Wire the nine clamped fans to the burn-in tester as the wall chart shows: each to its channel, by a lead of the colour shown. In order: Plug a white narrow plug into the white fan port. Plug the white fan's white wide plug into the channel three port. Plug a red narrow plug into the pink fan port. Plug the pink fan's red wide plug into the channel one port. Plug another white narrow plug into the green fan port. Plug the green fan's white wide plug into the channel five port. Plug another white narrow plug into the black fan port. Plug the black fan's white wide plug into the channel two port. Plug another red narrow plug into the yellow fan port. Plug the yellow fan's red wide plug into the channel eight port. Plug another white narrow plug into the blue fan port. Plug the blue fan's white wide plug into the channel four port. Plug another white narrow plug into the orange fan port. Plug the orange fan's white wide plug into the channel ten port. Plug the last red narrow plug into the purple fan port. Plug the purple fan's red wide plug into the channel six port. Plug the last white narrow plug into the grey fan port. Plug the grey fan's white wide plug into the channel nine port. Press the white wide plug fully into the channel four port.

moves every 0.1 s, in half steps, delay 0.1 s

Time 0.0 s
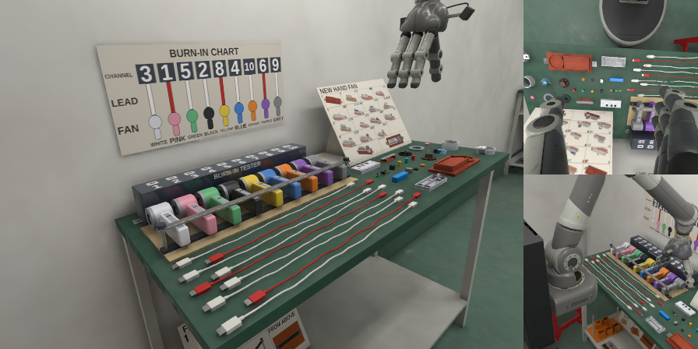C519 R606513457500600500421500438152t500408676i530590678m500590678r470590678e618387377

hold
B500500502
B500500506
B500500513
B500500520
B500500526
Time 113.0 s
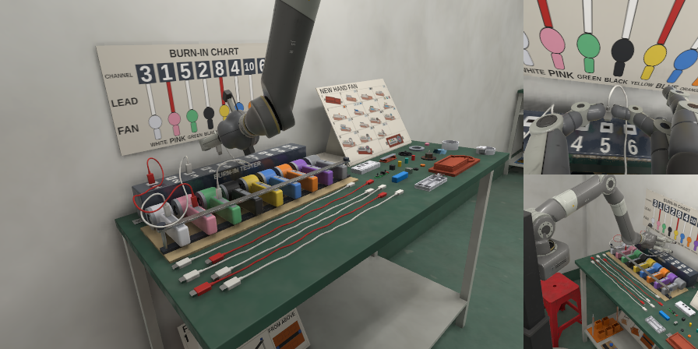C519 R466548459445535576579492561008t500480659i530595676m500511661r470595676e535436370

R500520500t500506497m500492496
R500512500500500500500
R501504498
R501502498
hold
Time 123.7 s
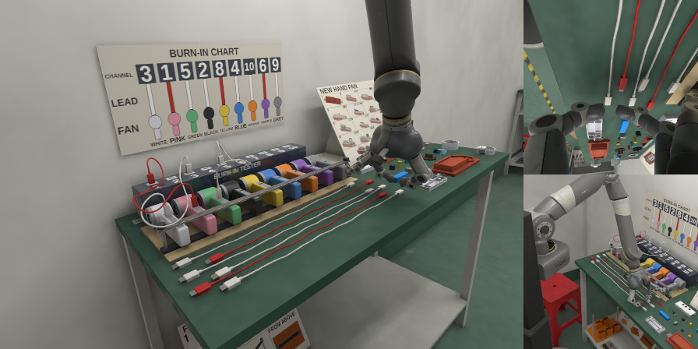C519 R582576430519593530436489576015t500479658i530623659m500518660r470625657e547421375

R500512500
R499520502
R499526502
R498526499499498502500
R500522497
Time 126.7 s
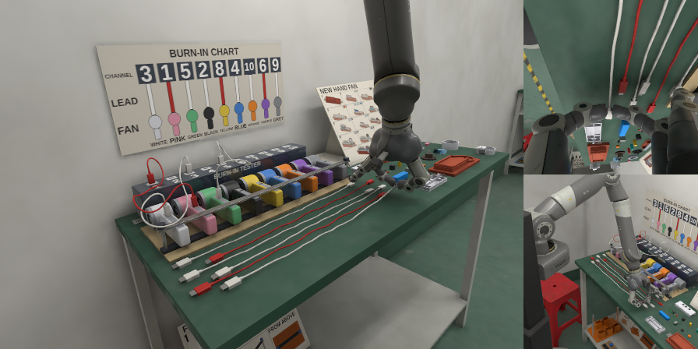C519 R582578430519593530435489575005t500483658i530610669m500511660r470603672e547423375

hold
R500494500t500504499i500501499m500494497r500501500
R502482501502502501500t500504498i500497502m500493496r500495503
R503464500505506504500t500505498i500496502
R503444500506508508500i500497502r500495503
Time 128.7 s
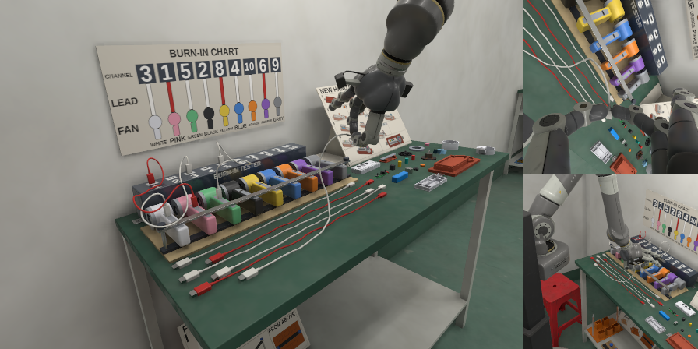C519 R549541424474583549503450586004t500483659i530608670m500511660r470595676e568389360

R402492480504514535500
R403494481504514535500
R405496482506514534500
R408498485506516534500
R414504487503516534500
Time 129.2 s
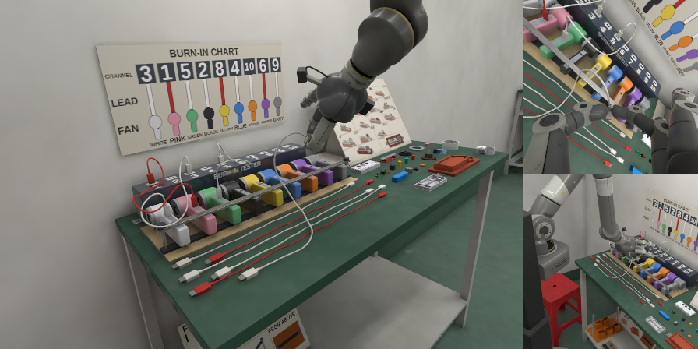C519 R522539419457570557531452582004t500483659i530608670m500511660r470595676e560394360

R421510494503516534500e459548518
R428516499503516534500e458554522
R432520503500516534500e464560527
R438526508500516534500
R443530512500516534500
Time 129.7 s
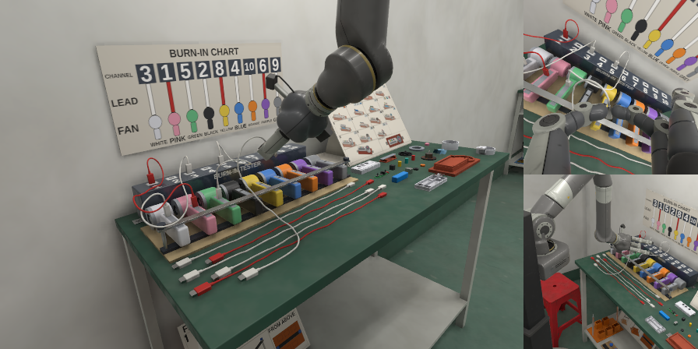C519 R500542418448554566558465574004t500483659i530608670m500511660r470595676e549407365

R447536516497516534500
R453538515497514531500
R459536515498514530500
R466534513498512524500
R475532508499508517500
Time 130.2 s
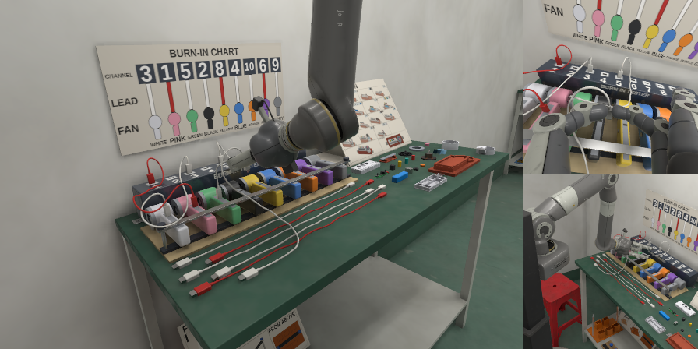C519 R486551422444538574576488564004t500483659i530608670m500511660r470595676e543427374

R486528504499504510500t500509495i500499500m500487493
R496526502t500508496m500488494
R500522500t500505497i500499501m500492496r500498501
R500514500i500495503r500499501
R498508499t500506497
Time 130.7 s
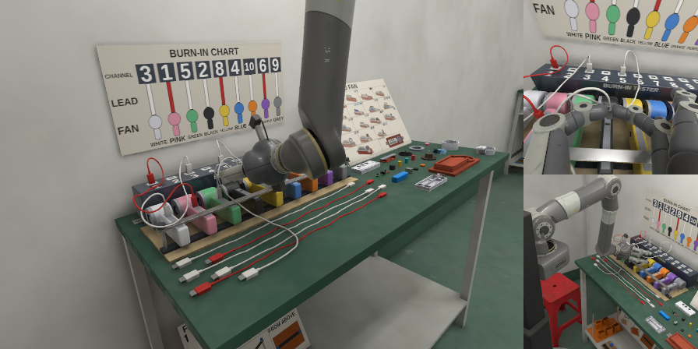C519 R482558423444534576579495561004t500483659i530607671m500511661r470595676e540438377

Ri500498501
R500500500i500499500
hold
Ri500498501
Ri500496502r500500499
R500502500
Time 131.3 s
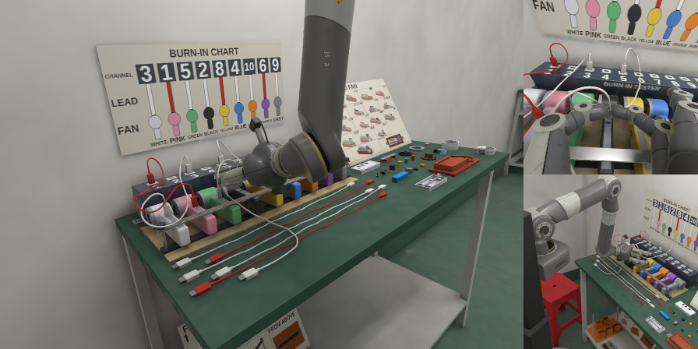C519 R482560423444534576579495561004t500483659i530602673m500511661r470594677e540439377

R500506500
R500510500i500497501r500501500
R500512500
R498512499
R498510499i500498501
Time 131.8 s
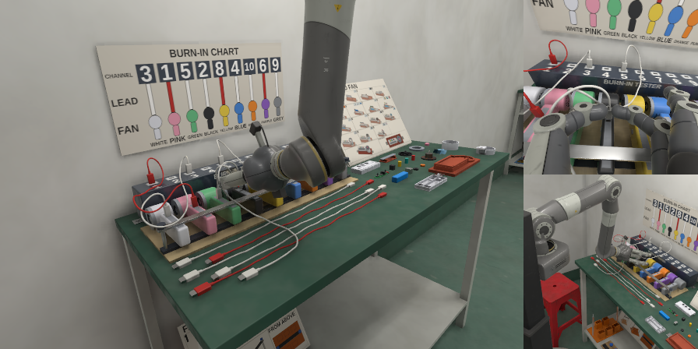C519 R482562423444535575579495561004t500483659i530597676m500511661r470595676e540441377

R500506500
hold
R502504501m500490495
Rt500507496m500489494
Rt500508495m500488493
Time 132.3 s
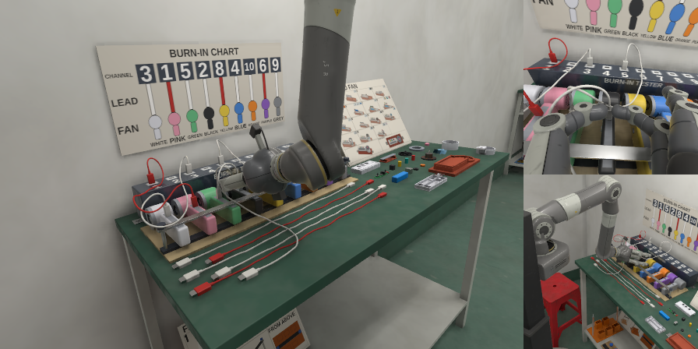C519 R482563423444534575579495561004t500483659i530595676m500511661r470595676e540442377

R500502500500500500500t500509495m500486492
R500502500498500499500t500512493m500482489
R500502500495500496500
R502502501489500491500
R502502501480502486500
R502502501476502482500t500511493i500499500m500484490
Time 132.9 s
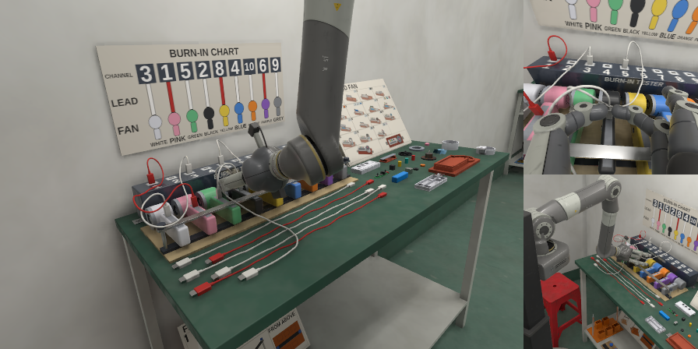C519 R482563423445539574579495561004t500483659i530595676m500511661r470595676e540439377

R500502503474502478500t500512493m500482490
R502502504476502479500t500511493m500484490
R502504504477502483500t500510494m500485491r500499500
R502510501483500489500t500511493m500484490
R502516501492500494500t500512493m500482489
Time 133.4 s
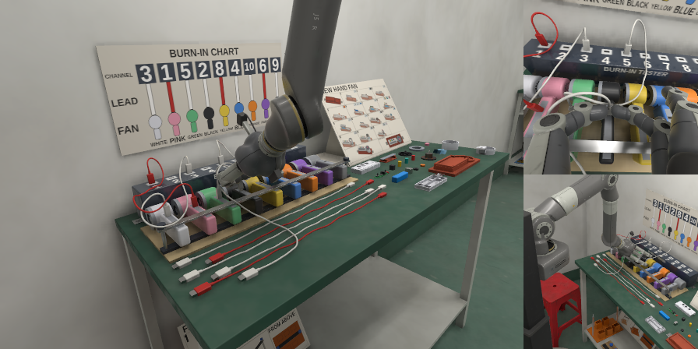C519 R482563424455563564579495561004t500483659i530594677m500511661r470594676e542426373

R503518500r500501500
R502520501498500499500
R502518501498500499500
hold
hold
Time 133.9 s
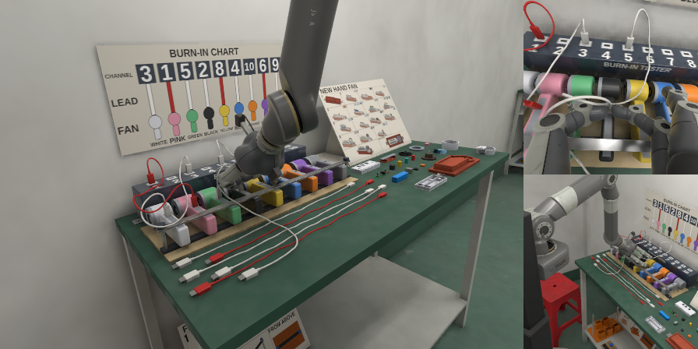C519 R482565423457566561579495561004t500483658i530594677m500511661r470595676e542426372

R500510503
R502508501
R500504500
R500498500
R500496500
R499494502
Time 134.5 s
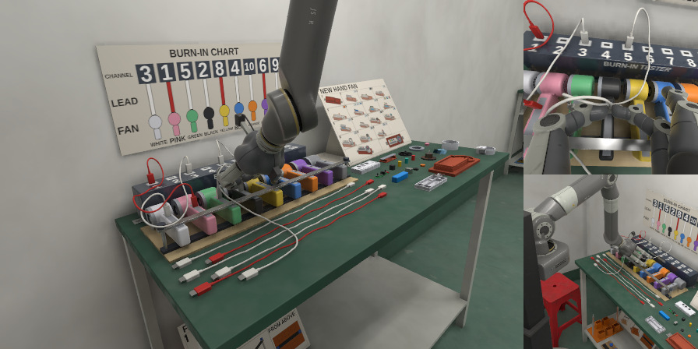C519 R482565423457567561579495561004t500483659i530594677m500511661r470595676e542425372

Rt500509495m500485492r500499500
Rt500510494m500484490
R500496500t500512493m500482489
R500496500t500513492m500481487r500501500
Rt500513493i500501500
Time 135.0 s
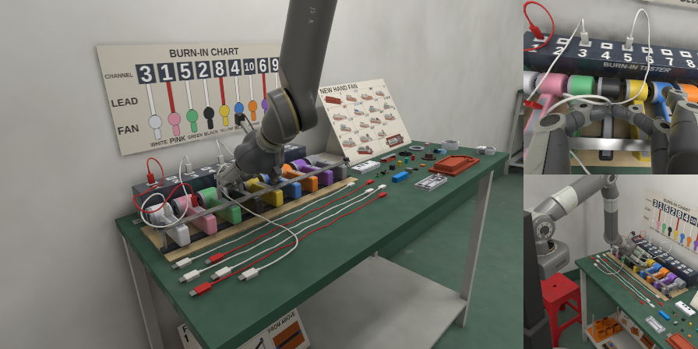C519 R482564423457567561579495561004t500484659i530594677m500511662r470593677e542425372

R500498500t500509495i500509496m500487491r500509496
Rt500501498i500520489m500499496r500518490
Rt500496499i500522486m500507498r500528482
Rt500495499i500520486m500508499
Rt500495499i500514489m500508500
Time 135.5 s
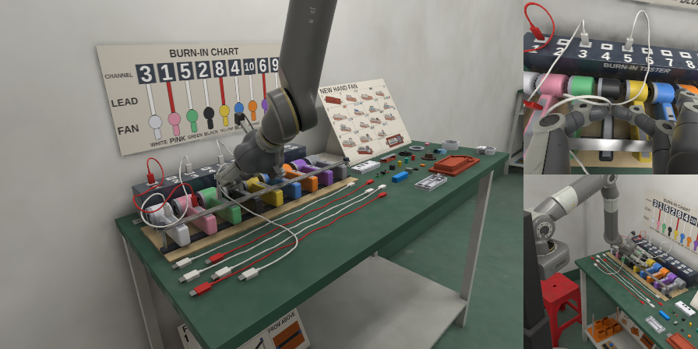C519 R482564424457567561579495561008t500482658i530613666m500514659r470617664e542425372

R501502498t500497500r500504496
Rm500501500r500503497
Rr500503497
R503498497r500505496
R506492492
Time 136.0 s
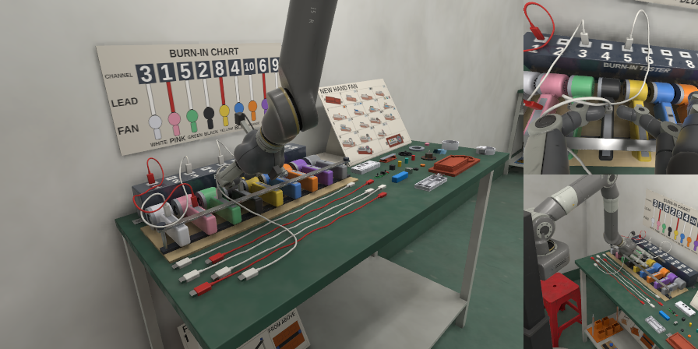C519 R482564423457567561579495561017t500478658i530624657m500519660r470621660e542425372

R510482485r500503497
R517472477
R523464464496504502500t500492500m500509500
R527460449490508505500t500484502m500517503
R530462436485512506500t500484502
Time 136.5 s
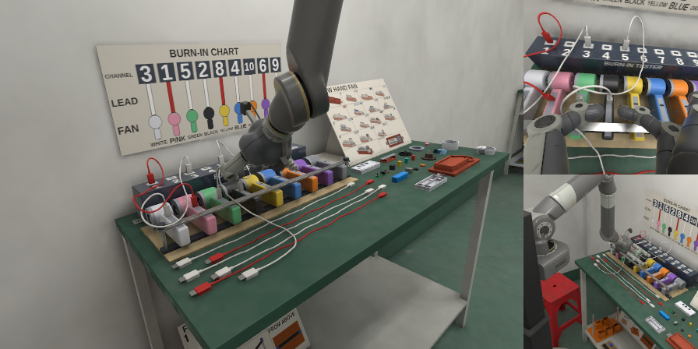C519 R487557416458568560580497560024t500475658i530624657m500523660r470625657e545418370

R534466426478516508500t500489502m500510502
R532470422475520511500
R529476428474522509500
R522484437472522508500
R511492449474522506500
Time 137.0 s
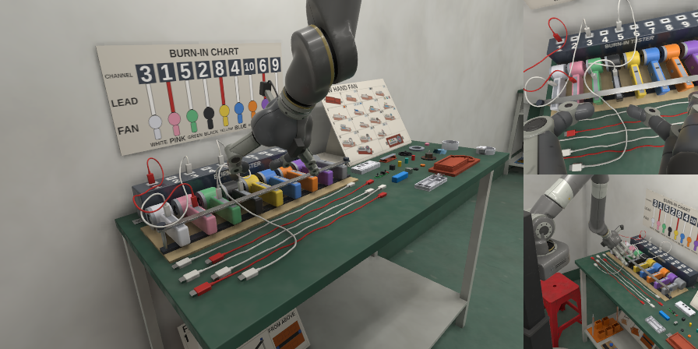C519 R495549396461576552589515544051t500462660i530624657m500536663r470625657e552403364

R504500459474524506500
R498506465472526505500
R496508471473524504500
R495508475473524504500
R496510473472524505500
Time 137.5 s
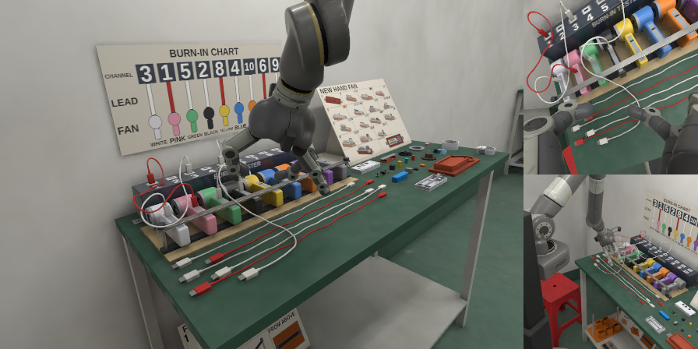C519 R496550386468586540595528516051t500462660i530624657m500536663r470625657e554399361

R495510472472524505500
R495510472473524504500
R495508472473524504500
R496508473472524505500t500509498m500492498
R496510473472524505500t500513498m500488498
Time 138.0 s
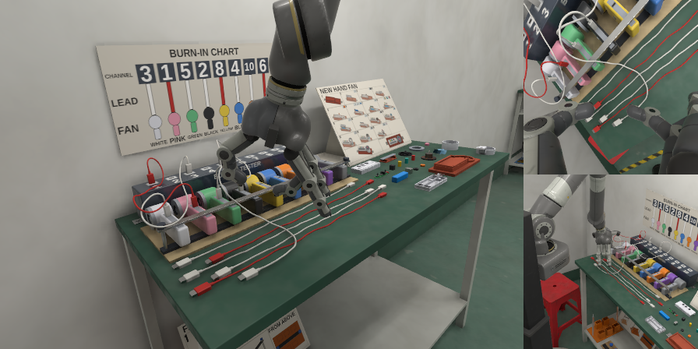C519 R494552377471593524593533485051t500462660i530624657m500536663r470625657e555398360

R496510473473524504500m500489498
R496510473473524504500t500508499
R496510473474526506500t500506499m500494499
R498514475475524505500t500503499i500499501m500496498r500498502
R499520476473522504500t500500499i500501500m500497500r500500501e468508476
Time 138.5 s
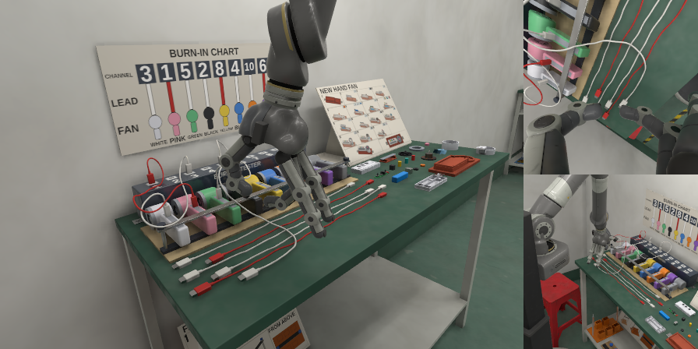C519 R493555369470595507584530454024t500475658i530624657m500523660r470625657e555399362

R495528472473522501500i500500501m500496499r500499501e448512456
R494536474474522499500t500501500i500500499m500499501r500500499e444524463
R501548477475520495500t500502499i500499501m500496498r500499501e447538482
R500556482474518494500t500502500i500501499m500501500r500502498e451548496
R497560479475518492500r500505496e458556506
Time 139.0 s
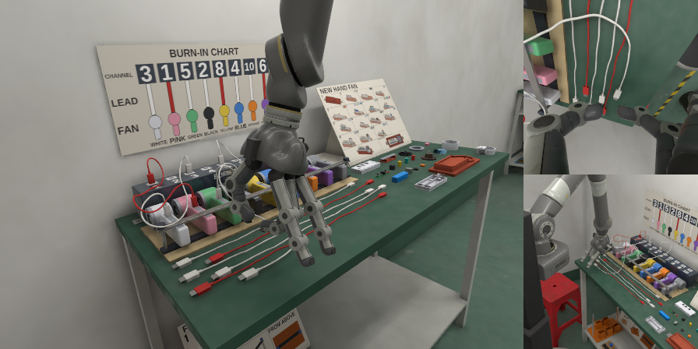C519 R493566362471595489572514432019t500476657i530625657m500519659r470621660e543405355

R497554482480516493500m500502501r500503497e468552510
R499536489485510496500i500503498
R500520494491506498500
R500508497497502500500i500503497
Ri500501499
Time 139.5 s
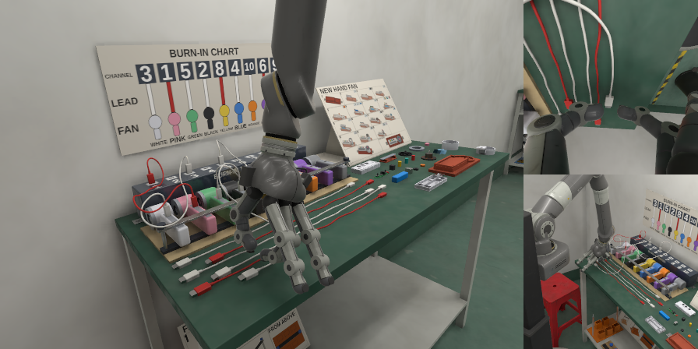C519 R492576359474594478564500423020t500477658i530624657m500520660r470625657e534417356

hold
hold
R500504500
R500512500
R500520500
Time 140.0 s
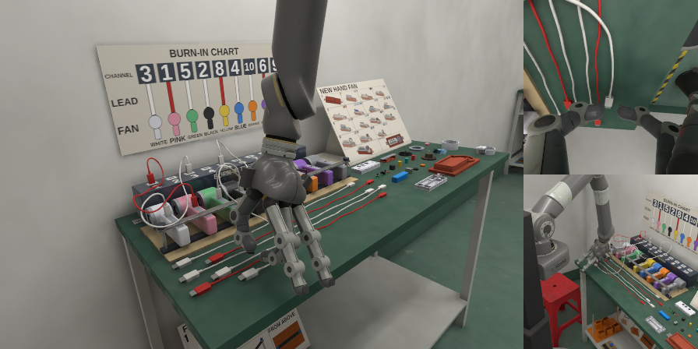C519 R492577358474594478564500423020t500477658i530625657m500520660r470625657e534417357

R500526500500498500500
R499526502
R499520502
R500516500
R501512498
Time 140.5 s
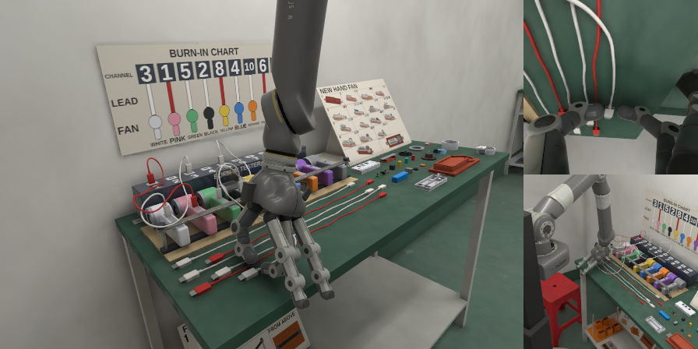C519 R492583359474594478565500424020t500477658i530625657m500520660r470625657e533423360

R501508498
R501506498t500500501
R501506498
hold
Rt500504501m500495500
hold
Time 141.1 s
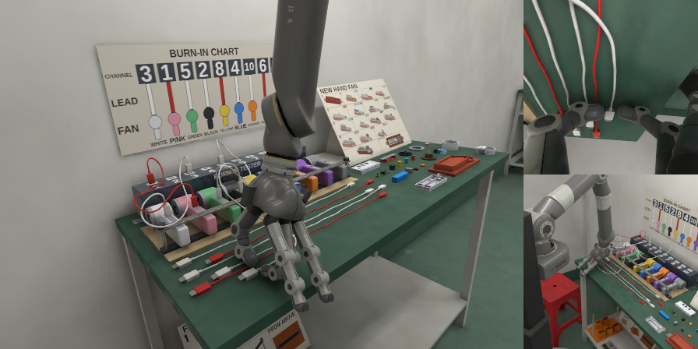C519 R492584359473594479565501424019t500478657i530625657m500520660r470625657e533424361

Rt500499501
Rm500495500
Rm500495500
hold
Rm500495500
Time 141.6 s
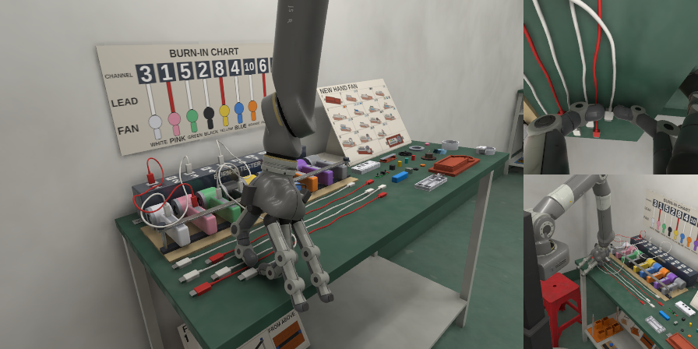C519 R492584359473594479565501424012t500478657i530625657m500513660r470625657e533424361

Rm500495500
Rm500495500
Rt500502501m500499499
Rt500504500i500496504m500496498r500496503
Rt500506499i500493506m500494496r500493506
Ri500493506r500493506
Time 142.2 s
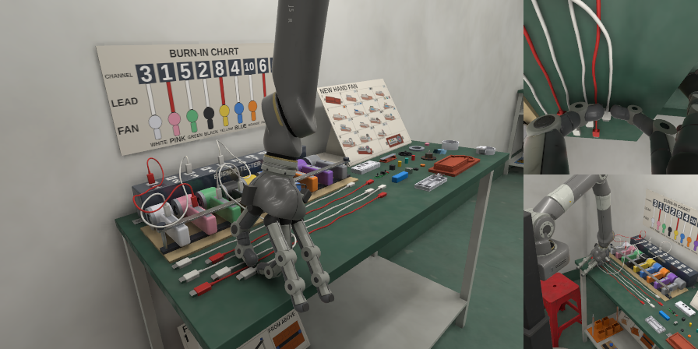C519 R492584359473594479565501424008t500478657i530625657m500510660r470624658e533424361

R501502498i500492506r500492506
R501498498i500492506r500492506
R503492497i500492506r500492506
R501484498i500492505m500493496r500492505
R500476500i500492505r500492505
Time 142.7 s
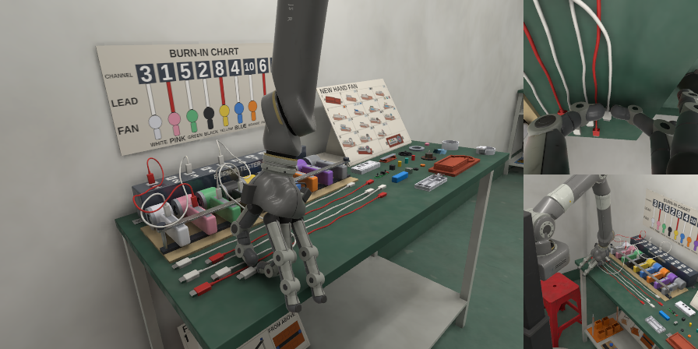C519 R492583359474594478565501424008t500478658i530613667m500510661r470612667e533423360

R500476500i500492505r500492505
R500482500i500492505r500492505
R500490500i500493504r500492504
hold
hold
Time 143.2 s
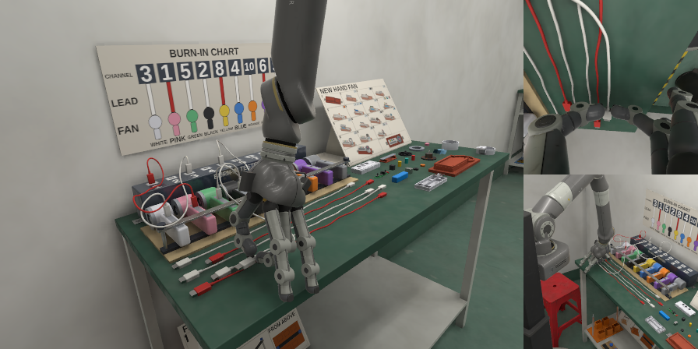C519 R492578359474594478565501424008t500479658i530601674m500510661r470600674e534419357

Rr500497501
hold
R499494502502498501500t500507497i500500499m500489494r500501500
R495482506505496504500t500510495m500485491r500502499
R490460515510492506500i500499500r500501500
R483436523516488509500t500511495i500497501m500484491r500499500
R478422529521486512500t500511494r500498501
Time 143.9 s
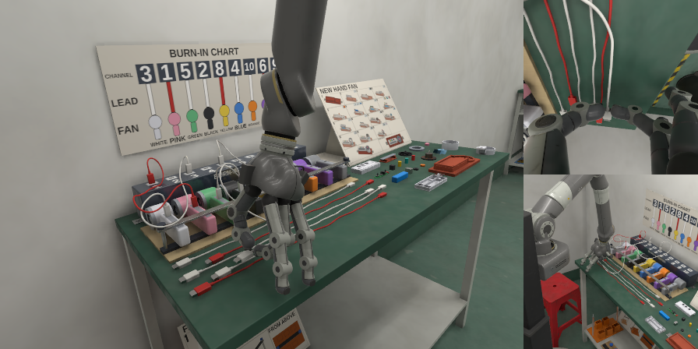C519 R491574360472594481568505426008t500479659i530598674m500510660r470597675e536415356

R477416530522484514500
R476414532524484512500e549438489
R474416533524484512500e550444490
R474424533524484512500e545454491
R472430536525484511500e539462491
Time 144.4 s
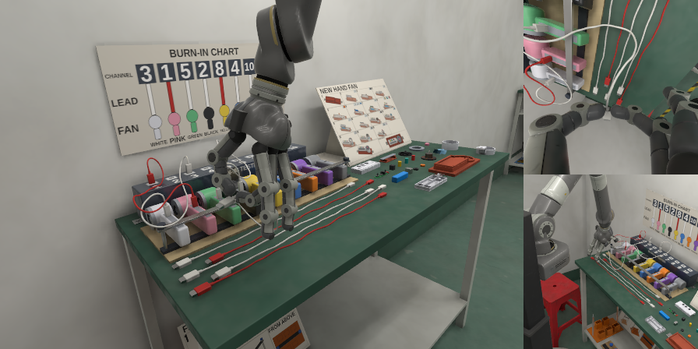C519 R484551369462593497576529441008t500479659i530596675m500510661r470595676e548398353

R473440535525484508500e534472497
R475452536525486505500e532484509
R473462535523488504500e538496532
R469466539526486504500e535504543
R466468547529484503500e523506532
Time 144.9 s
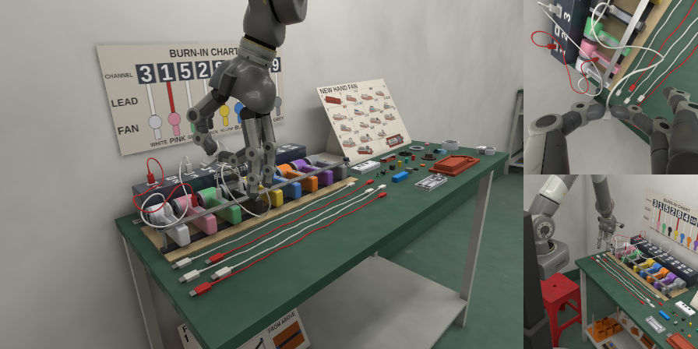C519 R476535379455589512580546461008t500479659i530596675m500510661r470595676e558391354

R461474549531486500500e503510518
R461484549533486499500e491514514
R461488549533486499500e485518511
R462490551533486499500e483522511
R462492551534484497500e480524512
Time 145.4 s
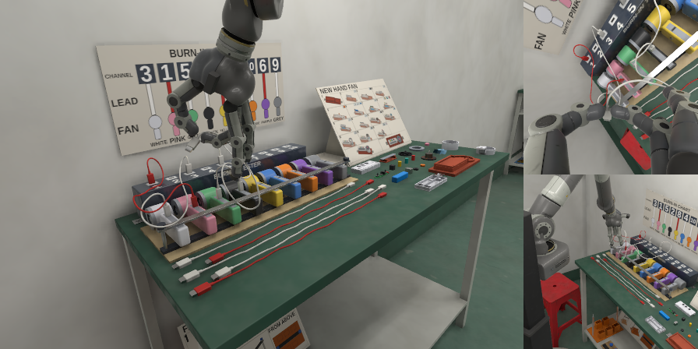C519 R466529393453583531584553489008t500479659i530595675m500510661r470595676e559394359

R462494551534484497500
R463494550534486497500
R463494550534486497500
R463496550534486497500
R464500548534486497500
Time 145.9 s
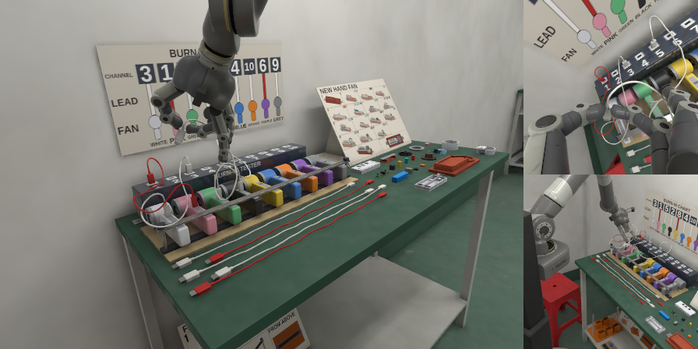C519 R456527408449572548586549518008t500479659i530595675m500510661r470595676e552401362

R467508545534486494500
R468512544534488494500
R469520539533488492500
R472526539535488490500
R472532536533488489500
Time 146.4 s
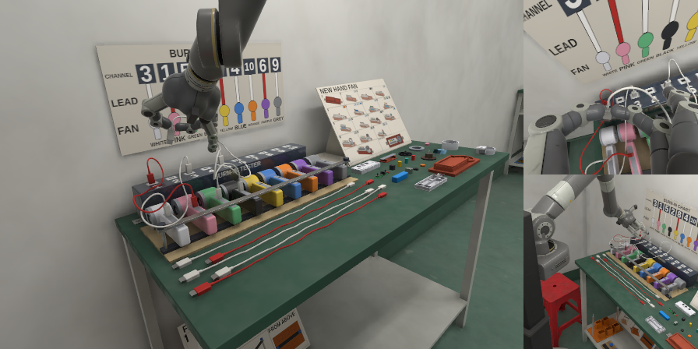C519 R446529421446557562584533543008t500479659i530595675m500510661r470595676e544412364

R473538535533490489500
R473544532533490489500
R477546530533492486500
R480546530530492486500
R481542526527492489500
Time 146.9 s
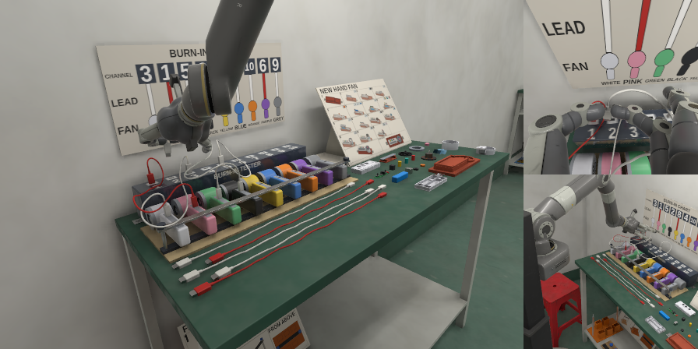C519 R439539431445543572581507558008t500479659i530595675m500510661r470595676e532430363

R487540518521494491500
R491536511512498495500
R498530506507500498500
R500526500
R501518498
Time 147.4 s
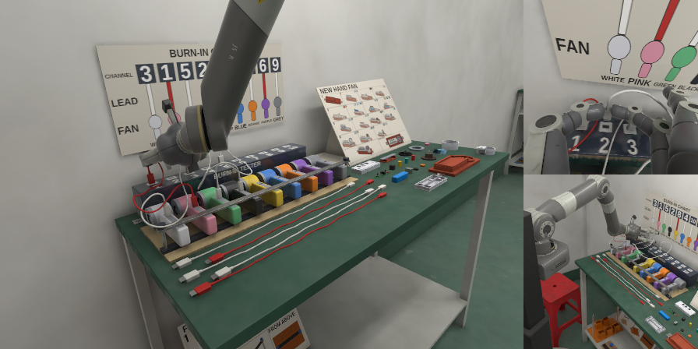C519 R435549436445534576579491561008t500479659i530595675m500510661r470595676e527444362

R500510500
R500506500
hold
hold
hold
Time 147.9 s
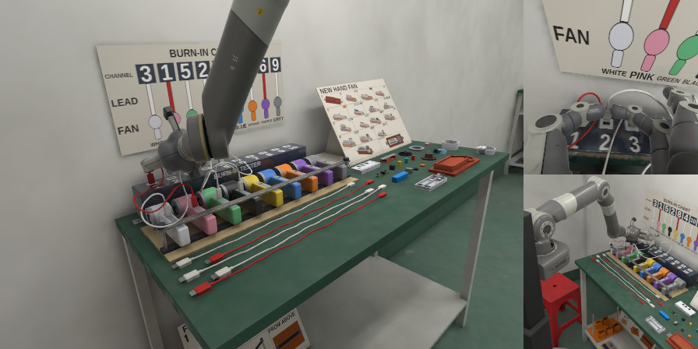C519 R435552436445534576579491561008t500479659i530595675m500510661r470595676e526447362

R501500498500496500500
R501502498500492500500
R502502501500490500500
R503502503500490500500
hold
